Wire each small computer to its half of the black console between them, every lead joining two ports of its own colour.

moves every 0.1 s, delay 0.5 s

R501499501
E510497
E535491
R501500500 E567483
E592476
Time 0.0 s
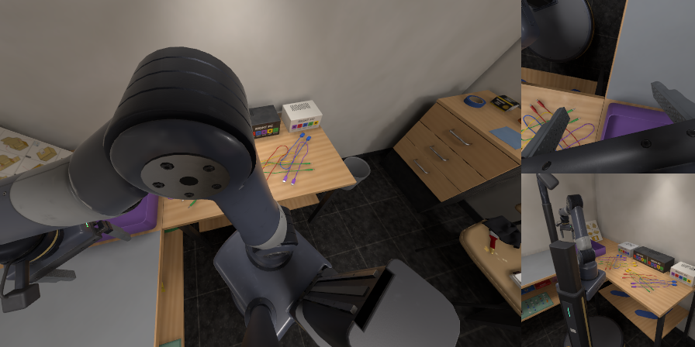C557 R408612262500600500427500431110e487525275 E457557

E600474
E588477
E558485
hold
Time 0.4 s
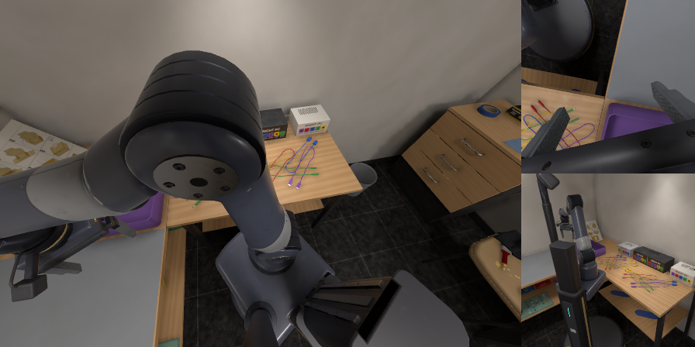C556 R411612269500600500422500438110e490526276 E462556

hold
hold
hold
hold
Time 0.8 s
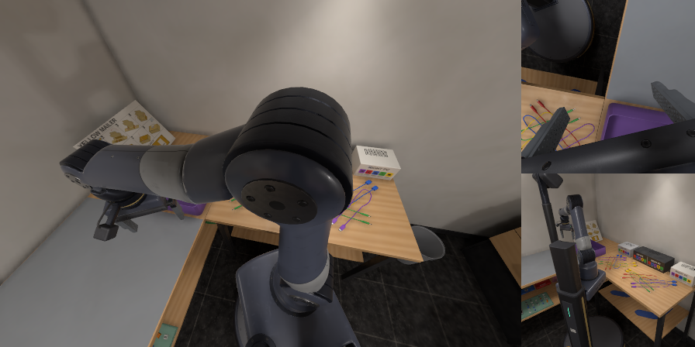C550 R433614299500600500404500473110e509528274 E485550

hold
E501500
E516500
E545500
E579500
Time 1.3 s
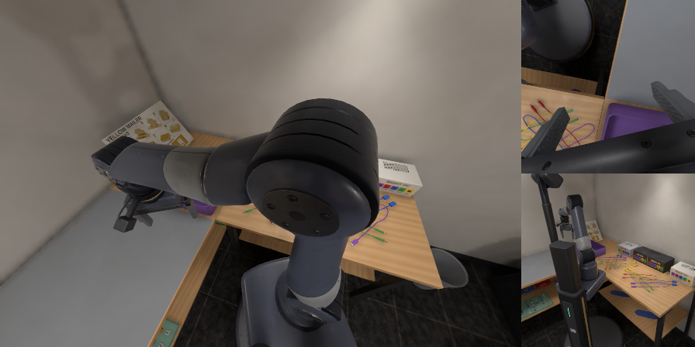C549 R438615304500600500402500480110e512529273 E489549

E604500
E612500
E600500
E570500
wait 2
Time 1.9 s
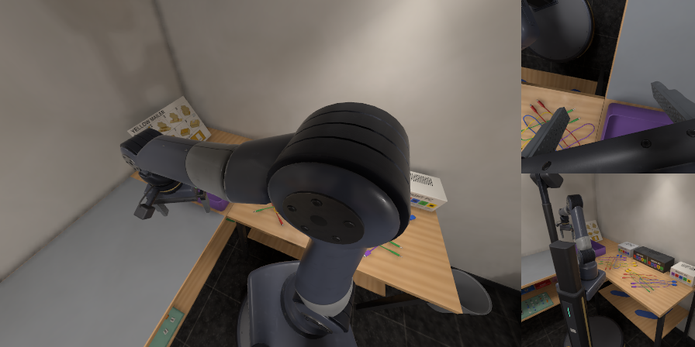C549 R451615312500600500400500495110e519528271 E497549

hold
hold
hold
hold
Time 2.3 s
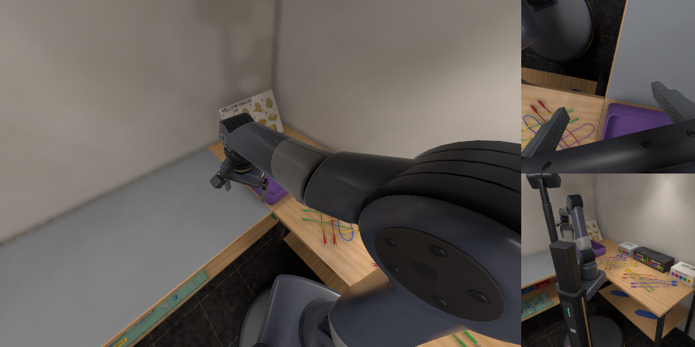C549 R491615326500600500407500538110e536528259 E523549

hold
E492500
E471500
E441500
E409500
E382500
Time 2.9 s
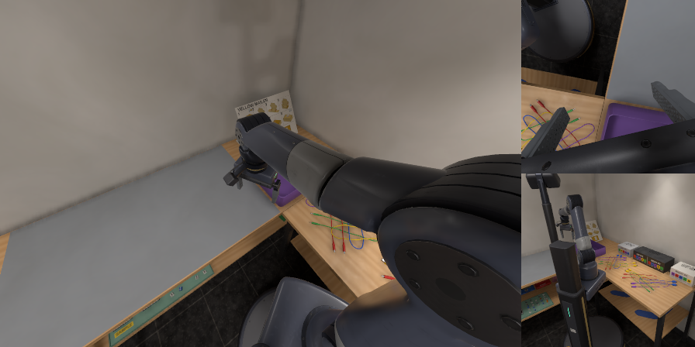C549 R497615326500600500410500543110e537528257 E526549

E362500
E352500
E351500
E361500
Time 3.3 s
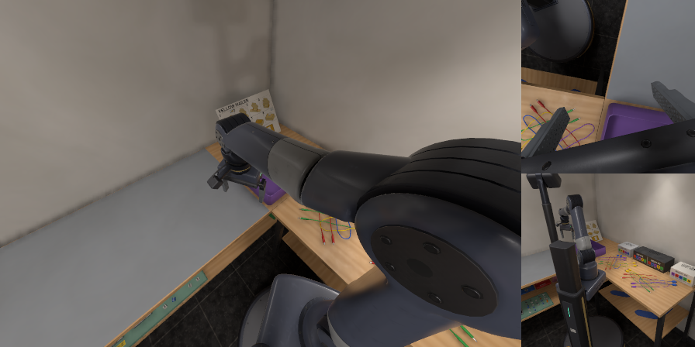C549 R482615324500600500404500529110e532528262 E517549

E382500
E412500
E447500
hold
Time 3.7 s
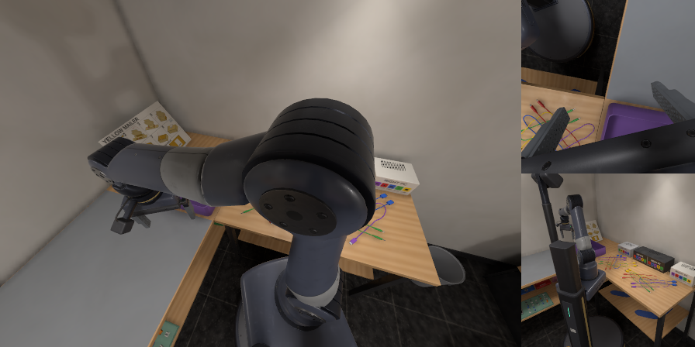C549 R431615297500600500405500470110e508529274 E483549

hold
hold
hold
hold
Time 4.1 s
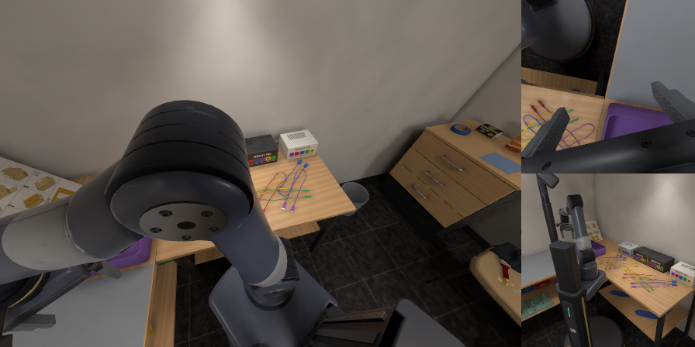C549 R406615255500600500430500428110e485529272 E454549

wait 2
B502499493
B504497480
B507495466
B510493454
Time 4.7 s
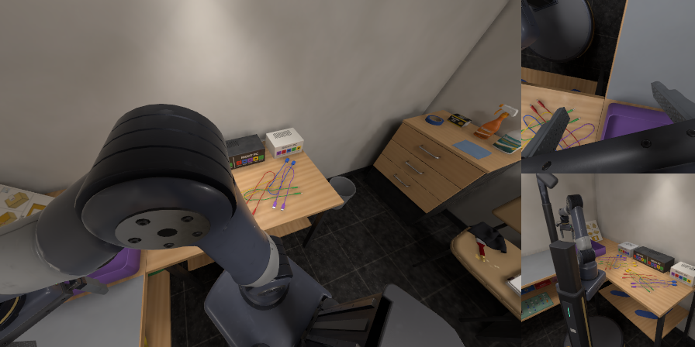C549 R405615250500600500434500424110e482528271 E451549

B513492443
B515490434
B516489429
B516489427
B515490430
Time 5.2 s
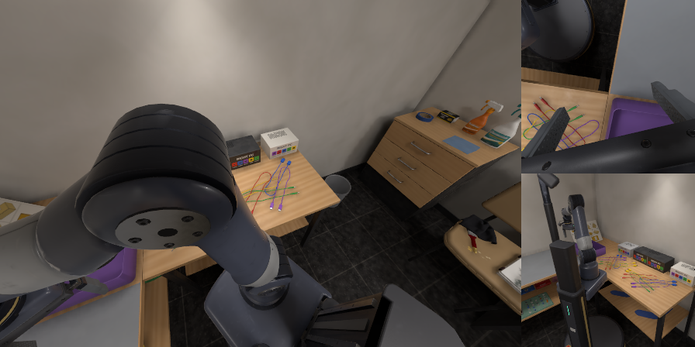C549 R405615250500600500434500424110e482528271 E451549

B514491437
B512491444
B509493456
B507495468
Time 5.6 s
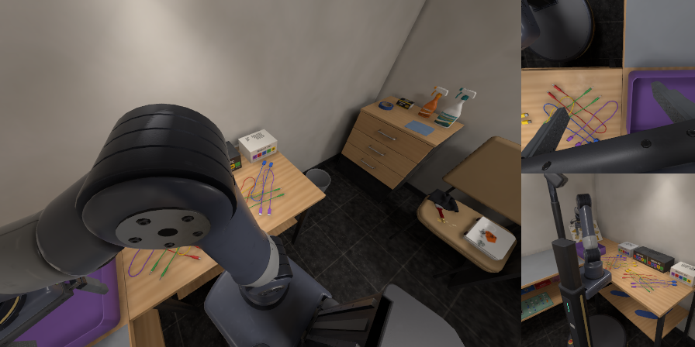C549 R405615250500600500434500424110e482528271 E451549

B504498482
hold
hold
hold
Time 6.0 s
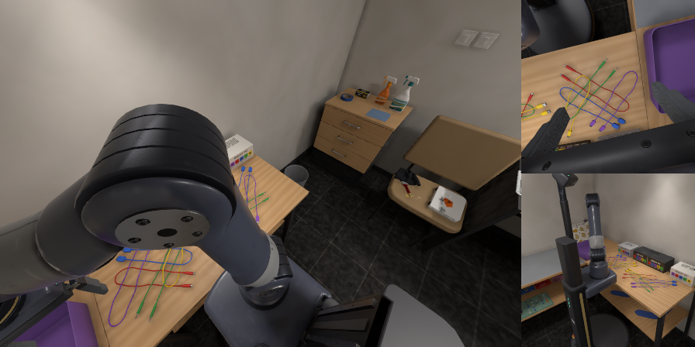C549 R405615250500600500434500424110e483529271 E451549

hold
hold
E509501
E533504
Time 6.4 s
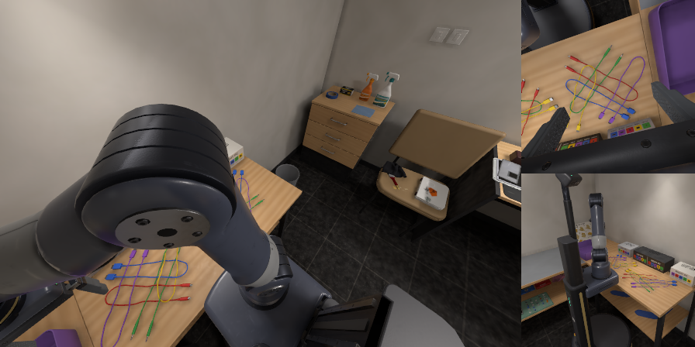C549 R405615250500600500434500424110e482529271 E451549

E565507
E594510
E611512
E607512
E585509
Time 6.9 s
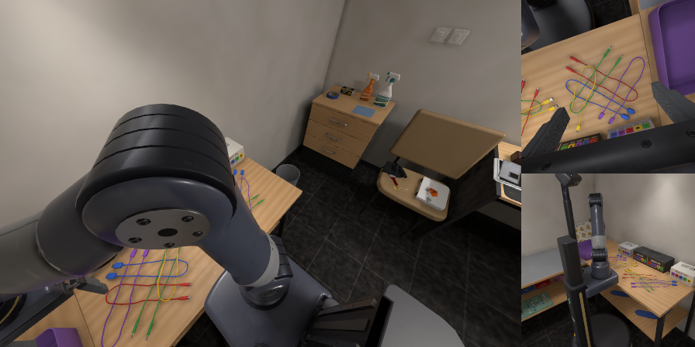C549 R405615251500600500434500425110e483528271 E452549

hold
hold
hold
hold
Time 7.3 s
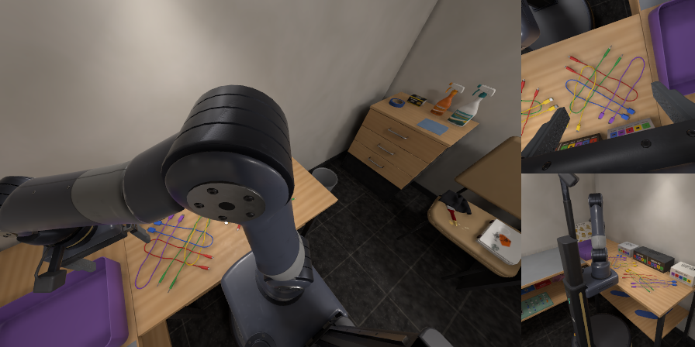C551 R419614282500600500412500452110e498528275 E471551

hold
hold
hold
R509506505500494500460
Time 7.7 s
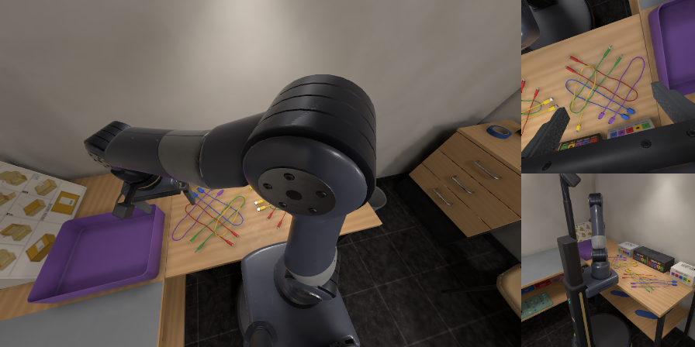C553 R437613304500600500402500479110e512527274 E488553

R517514510500488500460
R525522516500482500460
R530527520500477500460
R533529521500475500462
R534530522500474500500
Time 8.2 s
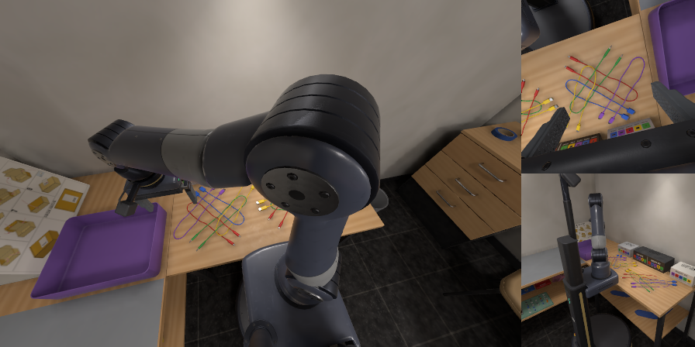C553 R438613305500600500402500478109e512527274 E488553

R534531522500474500500
R534531522500474500500
R534531522500473500500
R534531522501473500500
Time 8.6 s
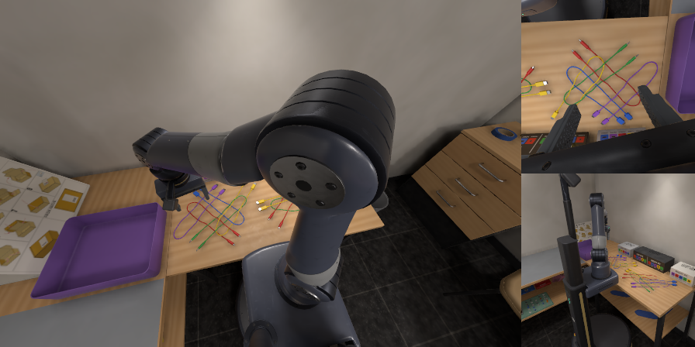C553 R449624312500600500413500450074e515527276 E488553

R534531522501474500500
R535531522500474500500
R534530521500474499500
R534531522501473499500
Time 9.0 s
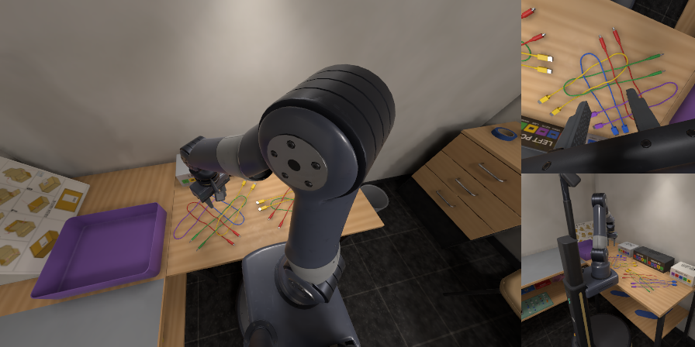C553 R464638322500600499440499420049e515527280 E488553

R533531522501473500500
R533531522500473500500
R531532520500474500500
R528532518500476500500
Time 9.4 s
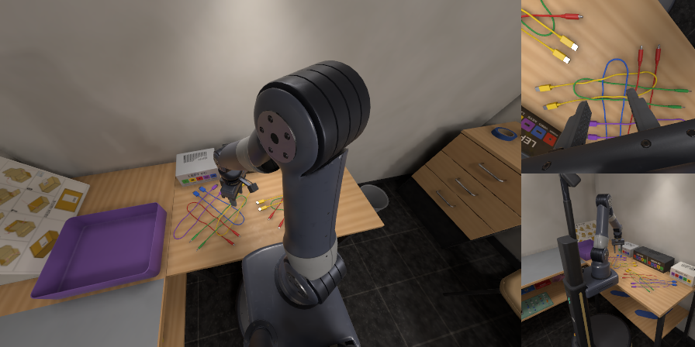C553 R479652332500600499476499403049e514529288 E488553

R521530513501479500500
R511525507501484500500
R504518502501491500500
R501513501
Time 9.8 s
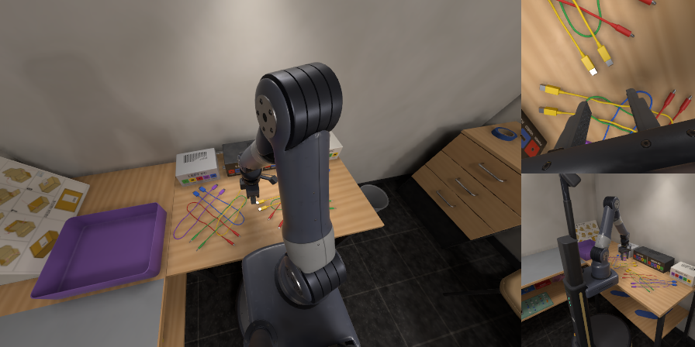C553 R493666342500600499516499401049e513534302 E488553

R500507500500499500500
hold
hold
R501499499
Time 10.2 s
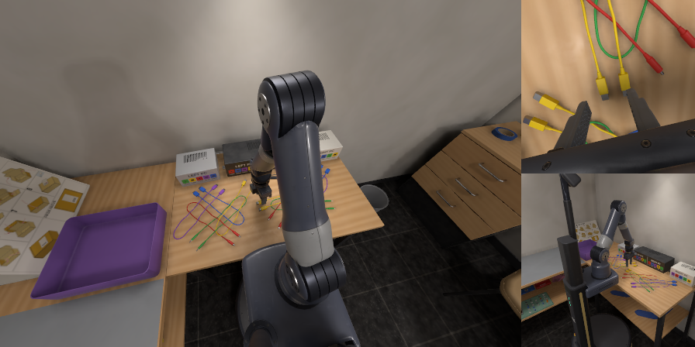C553 R500679347500600499543500410049e513542316 E488553

R501499499
hold
R501499499
hold
hold
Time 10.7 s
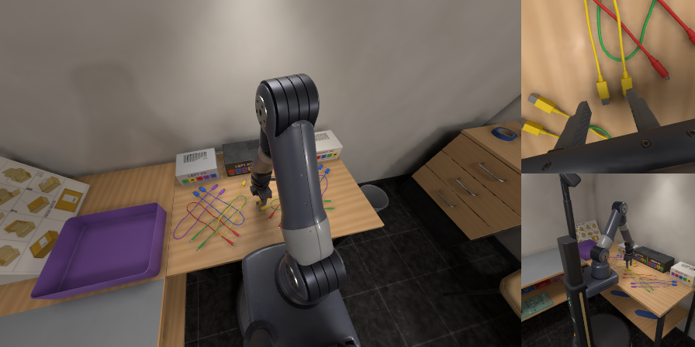C553 R500682347500600500545500410049e512544319 E488553

R501499500
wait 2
R501509504500505500476
R502518508501510500500
R502521506501507500500
R501518501
R501510499500501500500
R501503499
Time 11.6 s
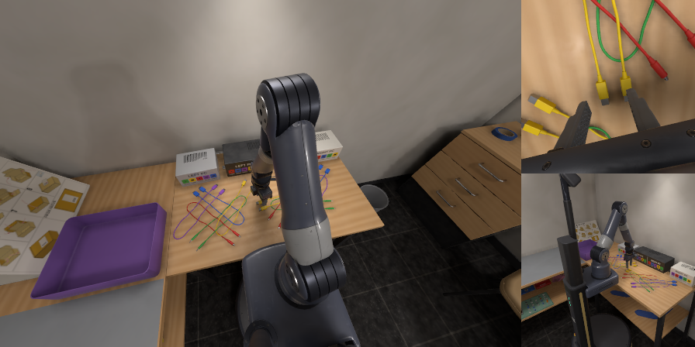C553 R501681347500600500544500410049e512544319 E488553

hold
hold
hold
R500501500
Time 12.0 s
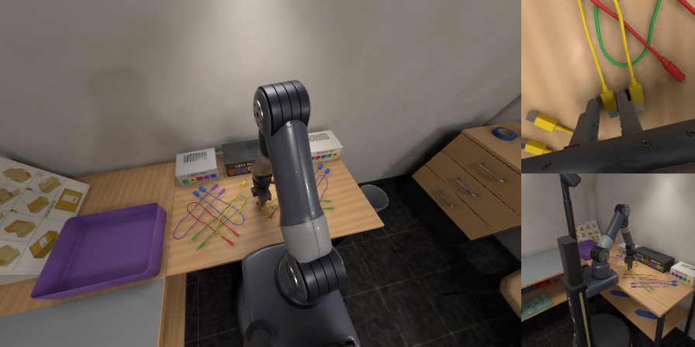C553 R501690349500600500536500407025e510550326 E488553

R500502500
R501503499
R501502499
R501502500
R501502500500499500500
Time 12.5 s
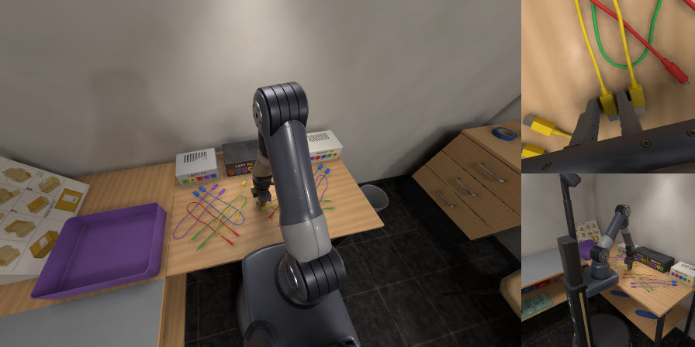C553 R501691349500600500535500406025e510551326 E488553

R501502499
R501500499500500500500
hold
hold
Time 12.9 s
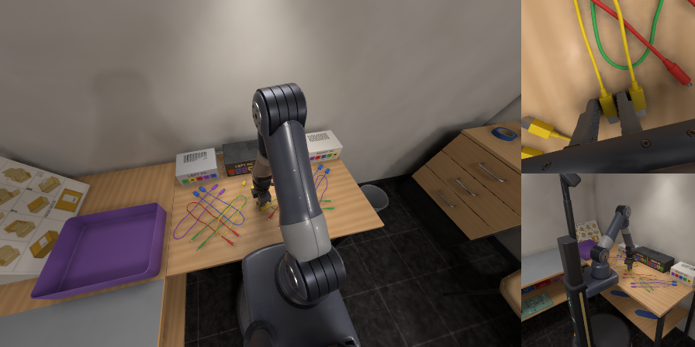C553 R501692349500600500535500406025e510552327 E488553

hold
hold
hold
hold
R501500499500500499475
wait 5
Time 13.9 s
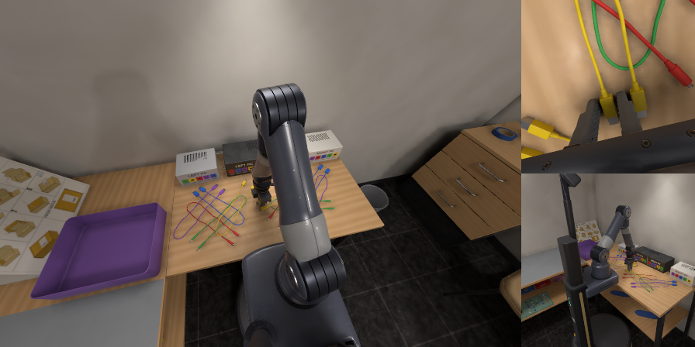C553 R501692349500600500536500407025e510552328 E488553

hold
hold
R502489502500501500500
R505477505500505500500
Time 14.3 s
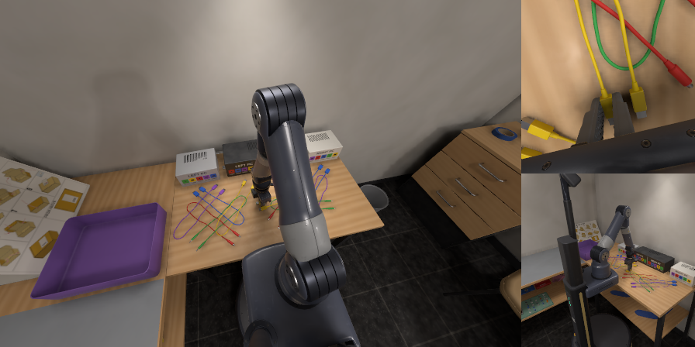C553 R501692349501600500536500407014e509552327 E488553

R510467510500519501500
R515463515500533501500
R522470523500539500500
R528482529500541500500
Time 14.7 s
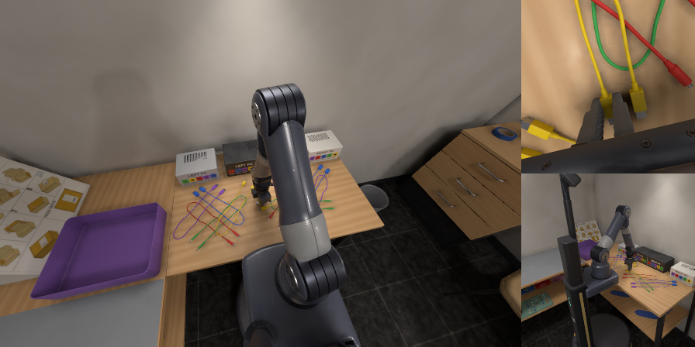C553 R501692349501600500536500407014e509552327 E488553

R532492533500541500500
R534498534500541500500
R534500534500541500500
R534500534500541499500
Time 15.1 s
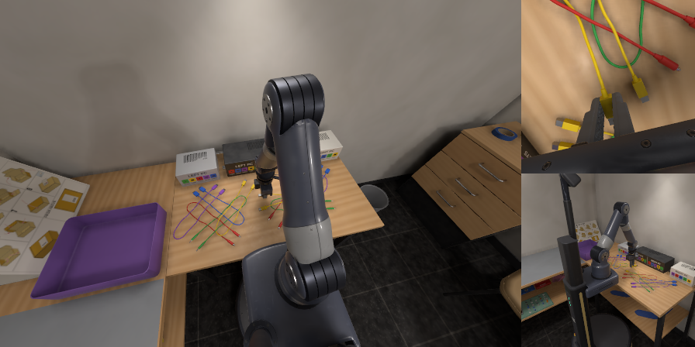C553 R505679354500600500508500400014e516544320 E488553

R534500534500541499500
R531501533501539500500
R526502530501531500500
R518504524501519499500
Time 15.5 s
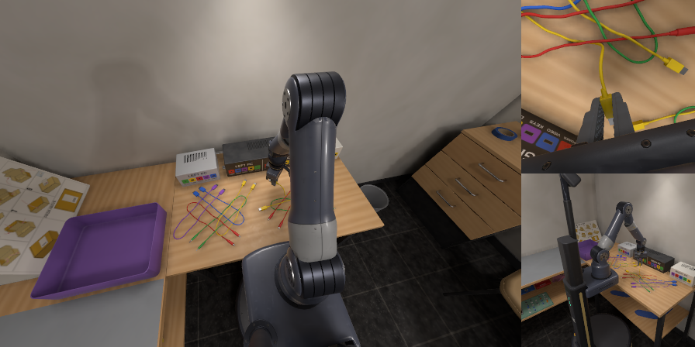C553 R518674368499600500448499415014e525545323 E488553

R509506517501509499500
R502506510
R500503505500500500500
hold
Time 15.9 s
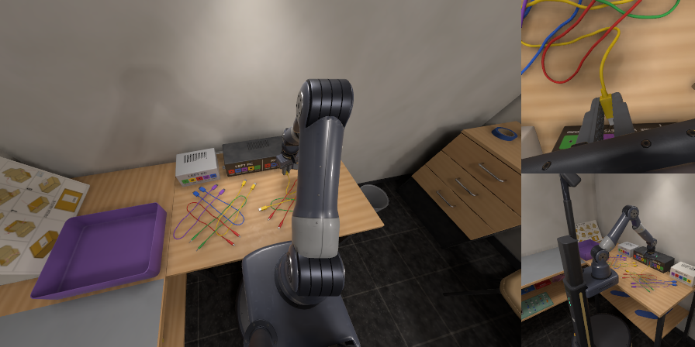C553 R533675383499600500408499461014e533551330 E488553

hold
hold
R500500500
R499502501
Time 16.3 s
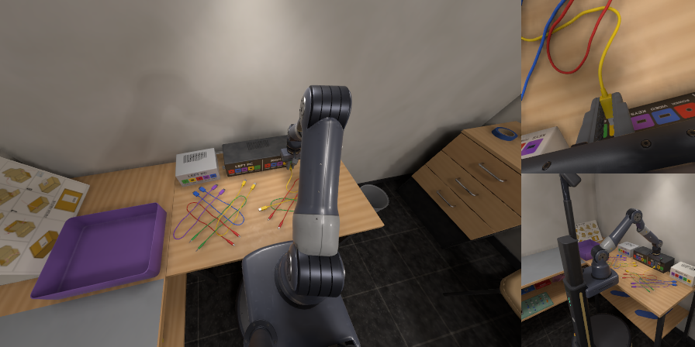C553 R537677392500600500402500479014e535556335 E488553

R499503502
R499503502
R499503502
R499503502
R500503502
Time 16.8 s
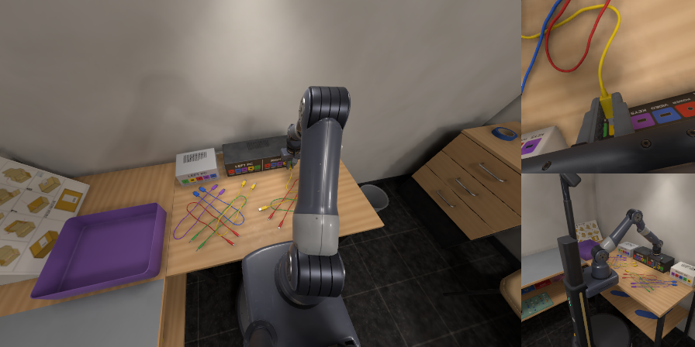C553 R537678392500600500402500478014e535557335 E488553

R500503502
R499503502
R499503502
R500503502
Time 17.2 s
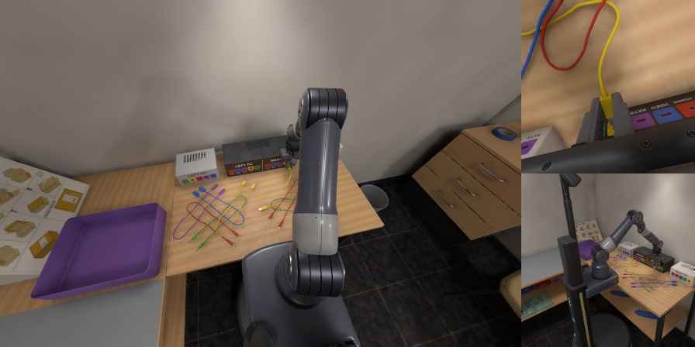C553 R537679393500600500402500478014e535558336 E488553

R500502503
R499501503
R499500503
R500500503
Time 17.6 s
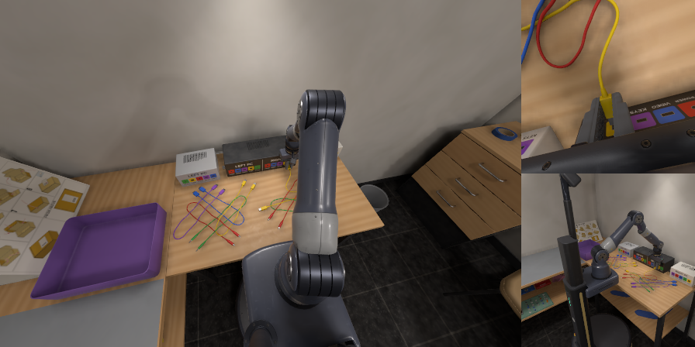C553 R536681395500600500402500478014e535560338 E488553

R500500503
R499499503
R499499504
R499498504
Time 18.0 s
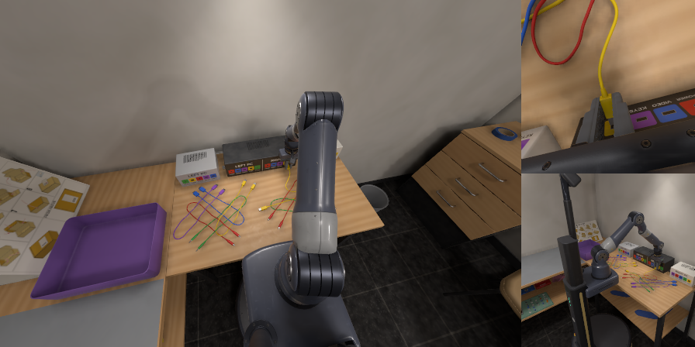C553 R536682396500600500402500478014e535561339 E488553

R499498505
R499498505
R499498505
R499499507
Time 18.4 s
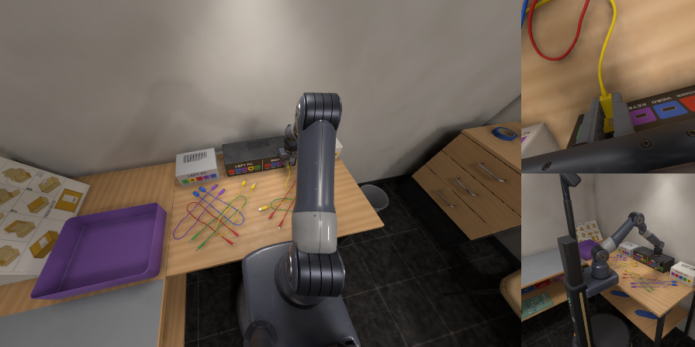C553 R536682398500600500402500478014e534562340 E488553

R498499508
R498499508
R499499507
R498499509
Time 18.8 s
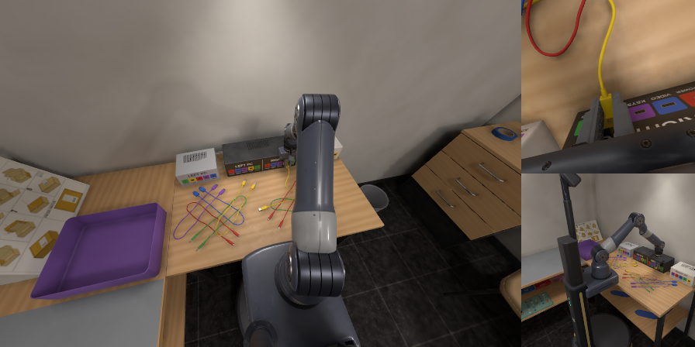C553 R535682399500600499402500478014e534564341 E488553

R498499511
R500500501500500500500
R500499501502500500500
hold
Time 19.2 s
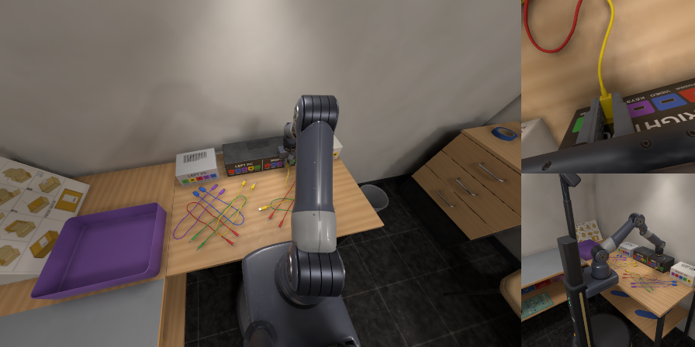C553 R535682401500600499402500479014e534565342 E488553

hold
hold
hold
R500499501502500501510
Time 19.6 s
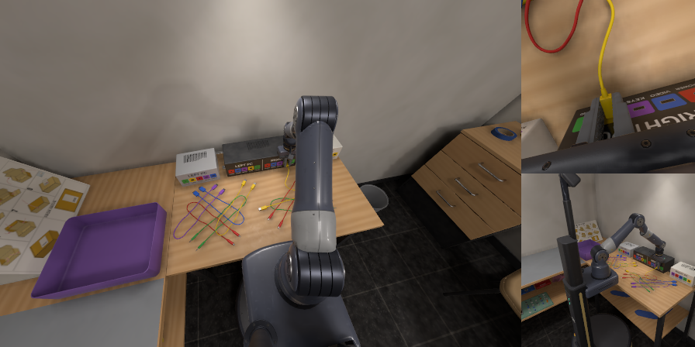C553 R535682401500600498402500478014e534565342 E488553

R500499500
hold
R501497498
R501488496501501500500
R504479494502503500530
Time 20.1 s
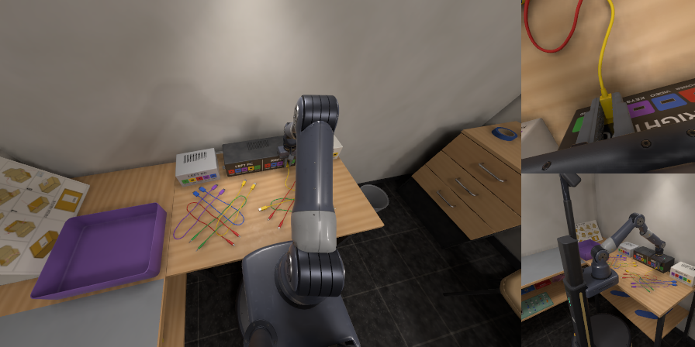C553 R535682401500600499402500478014e534564341 E488553

R517477492506511501500
R532481492511519501500
R544489497514523500500
R550495504515525499500
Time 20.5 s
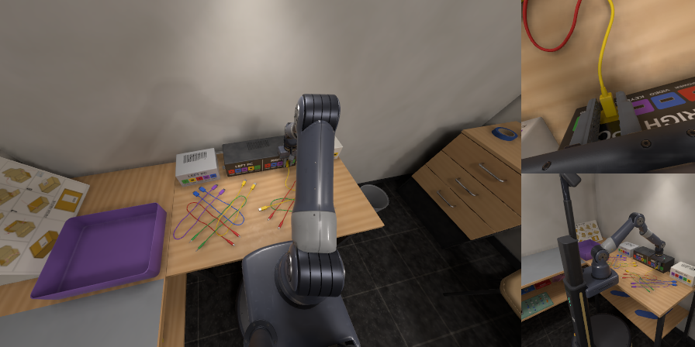C553 R535681400499600500402499479024e534564340 E488553

R553498507515524497500
R555499507515524496500
R554500507514524495500
R551502506513523494500
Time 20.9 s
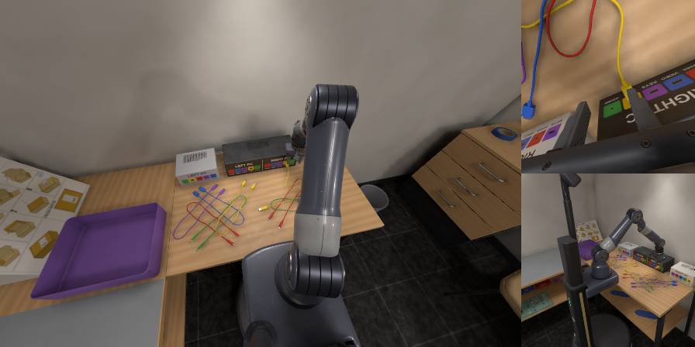C553 R545673398500599513400500499054e538555333 E488553

R539509504509517494500
R524515502505510496500
R511516501503505498500
R503512500
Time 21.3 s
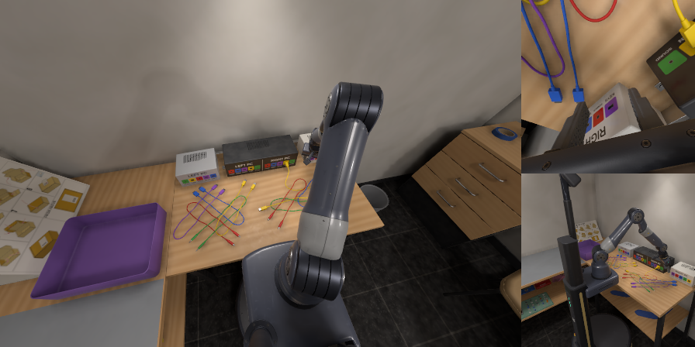C553 R569672401512594533407500536054e547552330 E488553

R500506499
hold
hold
R500500502499492500500
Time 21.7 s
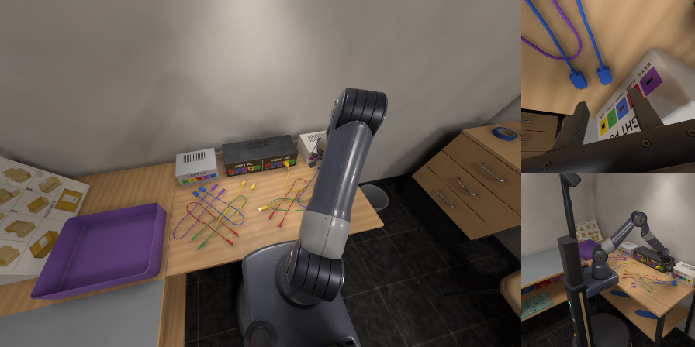C553 R583677403526588539417500556054e553556332 E488553

R501500506499484500500
R503501506499482500500
R502500505499485500500
R501499504500490500500
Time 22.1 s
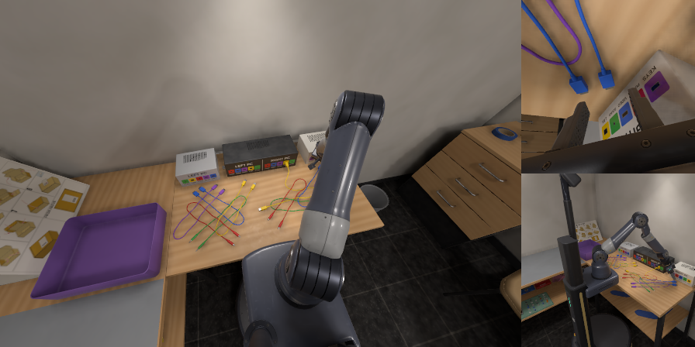C553 R584680403527588540418500557054e554559334 E488553

hold
hold
hold
hold
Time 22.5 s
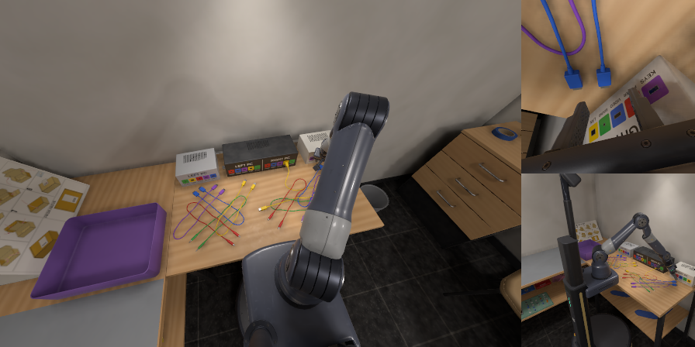C553 R584680405518588543408500538054e556560333 E488553

hold
R499500498
R499500498499500500500
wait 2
R499510497501500501483
R499521494
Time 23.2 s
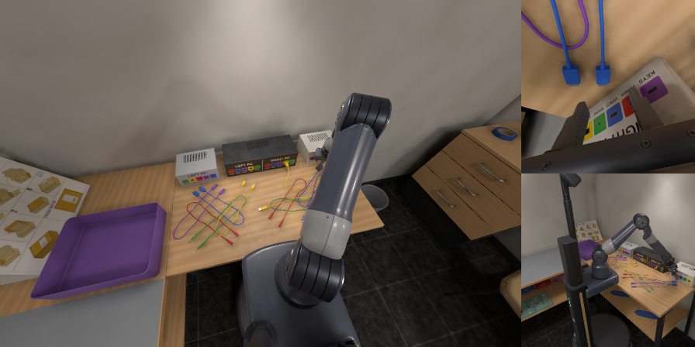C553 R585680406516588544406500533054e558560333 E488553

R500523495
R500518498
R500512499
R500508500
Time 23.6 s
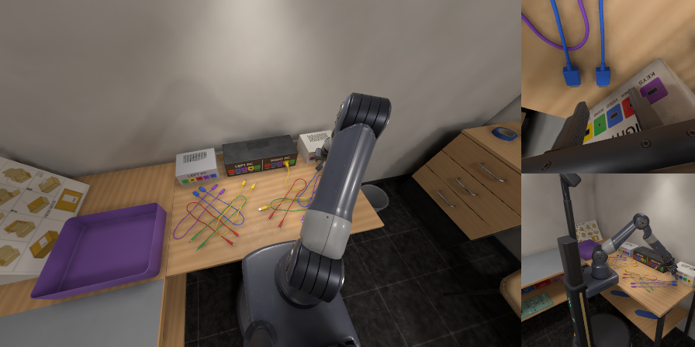C553 R584680406516589543406501533054e558560333 E488553

hold
R499501499
R499501499500500500463
hold
